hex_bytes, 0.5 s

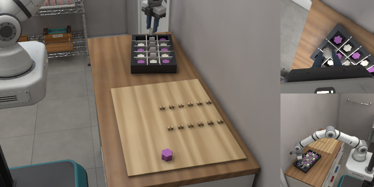R 49 627 1434, -8 99 8, 70 12 -70, 31. Base. Camera 723, -1 57 82, 100 1 0

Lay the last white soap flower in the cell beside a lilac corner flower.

7FB80B8D38237EB802C10800800800
